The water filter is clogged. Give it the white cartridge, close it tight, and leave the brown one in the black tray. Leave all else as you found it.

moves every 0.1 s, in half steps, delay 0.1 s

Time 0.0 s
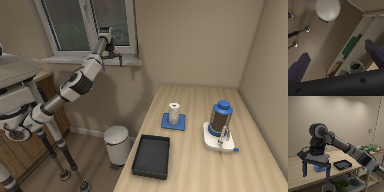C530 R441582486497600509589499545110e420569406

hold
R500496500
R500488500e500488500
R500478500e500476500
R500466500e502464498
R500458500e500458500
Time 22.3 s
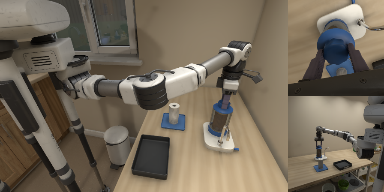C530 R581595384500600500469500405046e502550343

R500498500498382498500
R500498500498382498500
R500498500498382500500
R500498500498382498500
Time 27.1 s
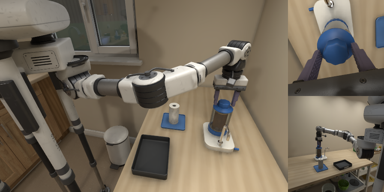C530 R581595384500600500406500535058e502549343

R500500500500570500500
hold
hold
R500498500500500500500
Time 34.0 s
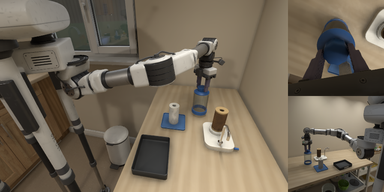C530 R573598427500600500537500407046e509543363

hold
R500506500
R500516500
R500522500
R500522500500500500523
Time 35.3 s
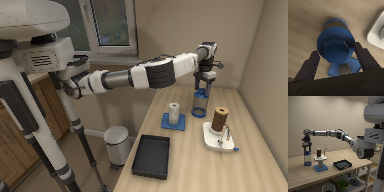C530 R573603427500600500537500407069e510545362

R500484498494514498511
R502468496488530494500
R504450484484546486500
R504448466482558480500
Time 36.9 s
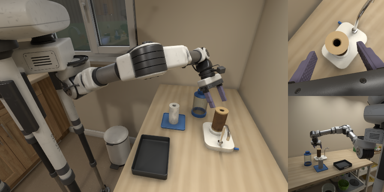C530 R579597388531581451416499445080e501531351

hold
R500500502500500500500
hold
R502508496
R506524490
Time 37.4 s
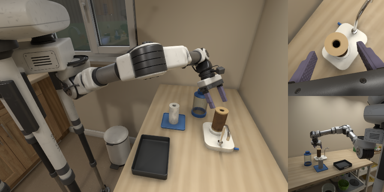C530 R579598387531581451416500446080e501531351

R510540482
R512550478
R514552476
R514554476
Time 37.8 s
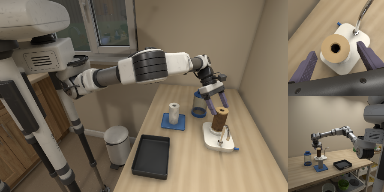C530 R581606384531581451416500446080e502535350

R512548480500500500460
R508538484500500500460
R506524490500500498460
hold
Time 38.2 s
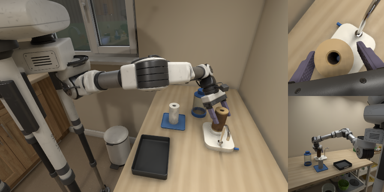C530 R583614380531581450416499446078e503540349

R500502500500500500469
hold
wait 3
R500488500
R500474500
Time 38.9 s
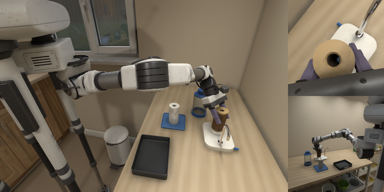C530 R583615380531581450416500446052e503541349

R500462500
R498456500
R498448502
R498448502
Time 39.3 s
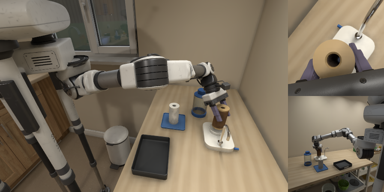C530 R583611380531581451416500446052e502538348

R500470502
R500494498
hold
hold
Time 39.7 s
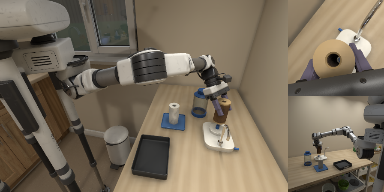C530 R583604380531581450416500446052e501535348

hold
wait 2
R500502500
hold
hold
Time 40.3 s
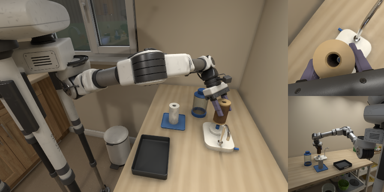C530 R583604380531581450416500446052e501535348

hold
R478492490500504500500
R454488479500508500500
R424488463502514500500e465500444
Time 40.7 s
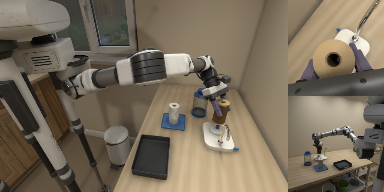C530 R581604379530581450415500448052e500535348

R405494455502518502500e453504429
R393498447502520502500e445498429
R387500447500522502500
R385500447500522502500
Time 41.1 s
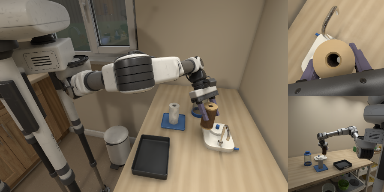C530 R562602370525582448409500458052e491533335

R385500447502522502500
R383500445502522502500
R383500445500522502500
R383500445498522500500
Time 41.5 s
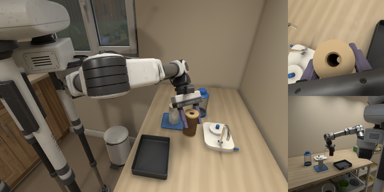C530 R538602359516582446404500472052e477530324

R385502445498522500500e417490455
R385504445500522502500e413506453
R389510447500522502500e412510457
R403532455498522502500
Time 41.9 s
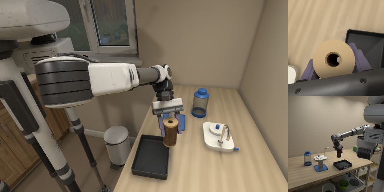C530 R513603347507582443401500488052e456528312

R424556465498520500500
R456562480498514500500
R482552492500510500500
R496528500
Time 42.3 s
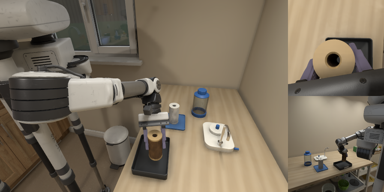C530 R502614342501581441400500498052e452533309

R500510500
R500500500
hold
hold
R500518500
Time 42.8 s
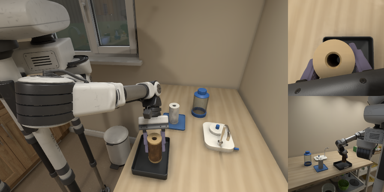C530 R502615342501581442400500499052e452534309

R500534500
R500542500
R502536500
R500528500
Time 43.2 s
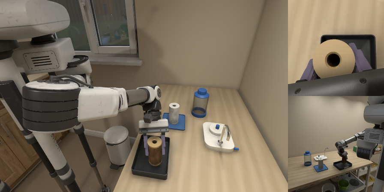C530 R502620342501581442400500499052e454537308

R500520500500500500523
R500512500
hold
hold
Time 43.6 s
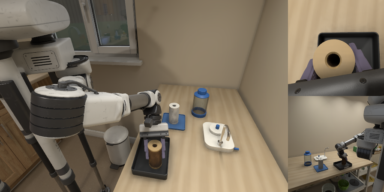C530 R502624342500581441400500499056e456539308

hold
hold
hold
hold
R500480512502490500505
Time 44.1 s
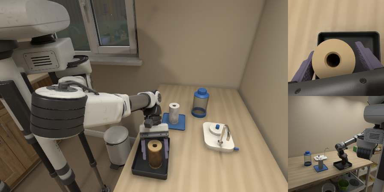C530 R502625342500581442400500499075e456540308

R502458524504480502500
R506430542506466502500
R509418558508456504500
R521424580508450502500
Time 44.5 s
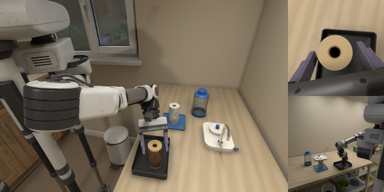C530 R503618347507583444401499486080e454535309

R533446598508448502500
R545472613506446500500
R549490617504446500500
R551500619500446498500e596514543
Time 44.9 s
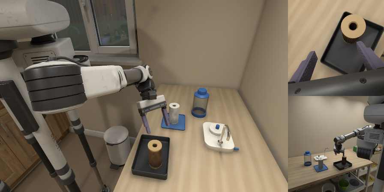C530 R509606365524585454412500452080e459529313

R551500619498446496500e600542541
R551500621498446494500e595542549
R551500619498448492500e585526559
R547502613496450492500
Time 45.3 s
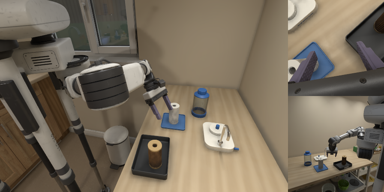C530 R519606389541585466436501423080e479535322

R541506604494454492500
R531506580494464492500
R519506556496476494500
R510504528498488496500
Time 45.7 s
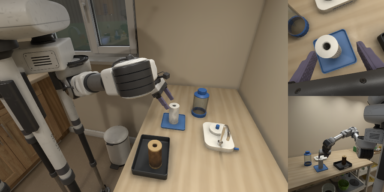C530 R527607409554581478463500407080e492536335

hold
hold
hold
hold
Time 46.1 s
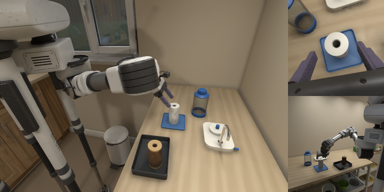C530 R528607413557580480468500405080e494536337

hold
hold
R500498498
hold
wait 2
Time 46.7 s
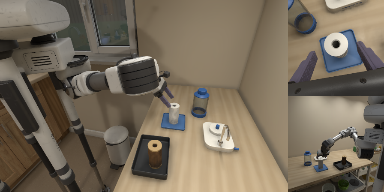C530 R528607412557580480468500405080e494536337

R506516498
R514534494
R522546492
R526550490
R526552490
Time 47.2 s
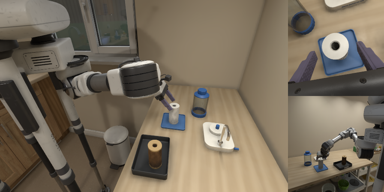C530 R531612412557580480468500405080e495539337

R524552490500500500460
R520542490
R516532492
R508516496
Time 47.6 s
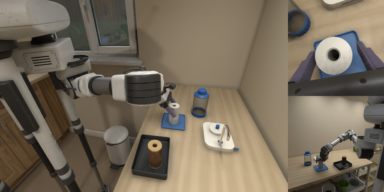C530 R536623410557580480468500405076e496545337

R502506500
hold
hold
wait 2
R500474498502506500500
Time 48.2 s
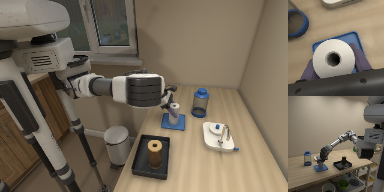C530 R537624409557580480468500405052e497546337

R502446496502514502500
R512414488502524502500
R528402478502532502500e488448506
R560416461500536502500
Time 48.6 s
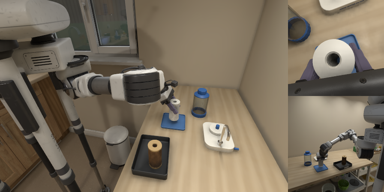C530 R538613408553581475457500410052e495539337

R589446445500536502500
R605478433500536502500
R611492431500536500500
R611498431498536498500
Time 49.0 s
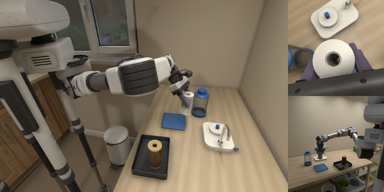C530 R553603398545582464438500422052e494537337

R609500431498536496500
R603504435496532496500
R591510441496528496500
R562522463498518496500
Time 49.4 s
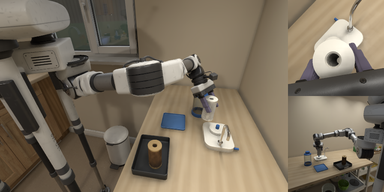C530 R575603385535581453421499439052e499540342

R532534480
R510528494
R502512498498500500500
hold
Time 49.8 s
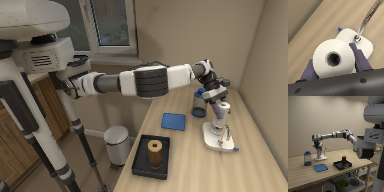C530 R583608379533580450416500446052e502544345

hold
hold
R500506500
R500514500
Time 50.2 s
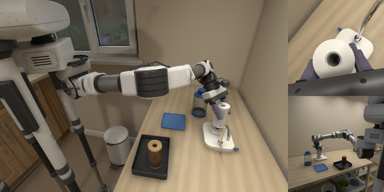C530 R583608379532580449416500446052e502544346

R500518502
R500518500
R500518500
R500520500
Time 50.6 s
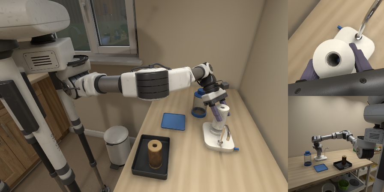C530 R583611380532580449416500446052e503546346

R500528500
R500532500
R500532500
R500530500
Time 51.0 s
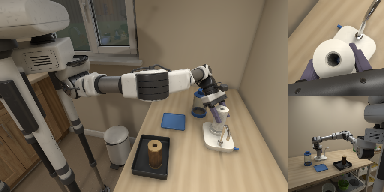C530 R583614380533579449416500446052e503547346

R500526500
hold
hold
R500508500
R500498500
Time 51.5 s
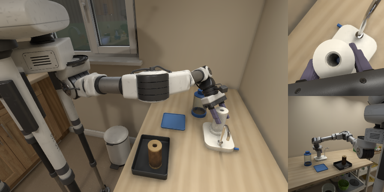C530 R583615380533579449416500446052e503548346

R500496500
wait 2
R500498500500500500522
R500500500
hold
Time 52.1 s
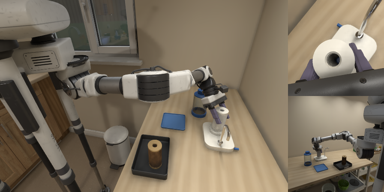C530 R583615380532580449416500446052e503548346

hold
hold
hold
hold
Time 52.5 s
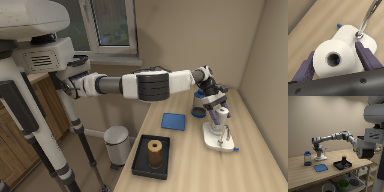C530 R583615380532580449416500446074e503548346

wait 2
R494480508504498504506
R490454516508494508500
R484424526512490514500
R478408534514486518500
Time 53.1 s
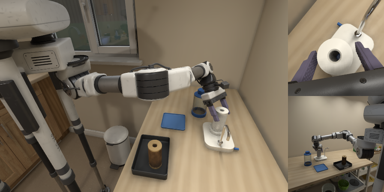C530 R582609382531583453417498444074e503546346

R475404548516484522500
R477412556514478524495
R483440554508462526500
R489468546502446528500
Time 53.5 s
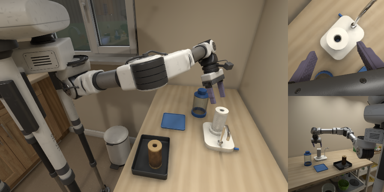C530 R577591391523591465426492433080e501538347

R494488542500438530500
R495494544498436530500
R495498546500434528500
R497500546500434524500
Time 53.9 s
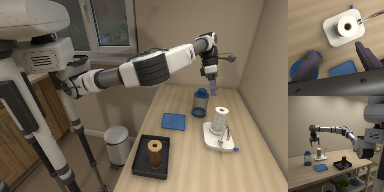C530 R576588400517595473464480409075e503537351

R497500546502434522500
R495500546504432522500
R495500546504432522500
R495500544504432520500
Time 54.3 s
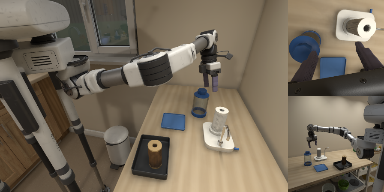C530 R575588409512598482512480403075e505538355

R495500546506432518500
R495498546508432516500
R495498546508430514500
R495498546508430512500
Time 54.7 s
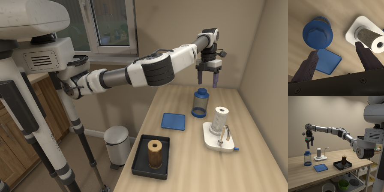C530 R574588419506599490557489419075e508541360

R498500544508434510500
R498498540508440510500
R498500530508454508500
R498500520506468504500
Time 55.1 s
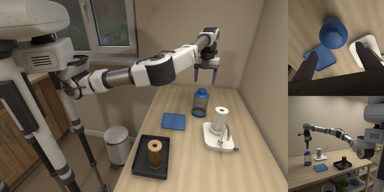C530 R574587427501600498587498451075e510543365

R498500510504484502500
hold
hold
hold
R500520498
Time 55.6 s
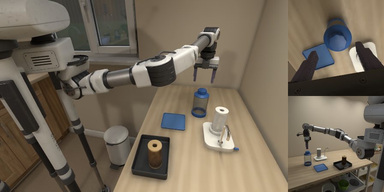C530 R573587429499600500592501460075e511544366

R502540496
R502560494
R502562492500500498460
R500554494500500498460e502532488
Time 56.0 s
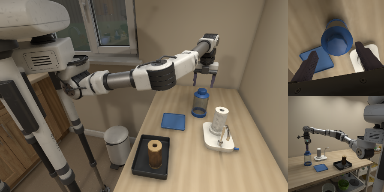C530 R574596428500600500592501460075e511547365

R500540496500500500460e502526494
R500522498e502518498
Re500506498
R500500498500500500468
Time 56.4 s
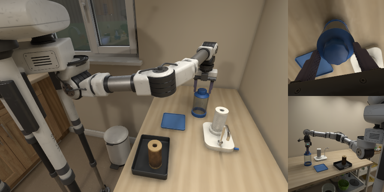C530 R574603428500600500592500460058e511552363

hold
R500500500
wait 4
R500484500500488500500
R500464500500474500500
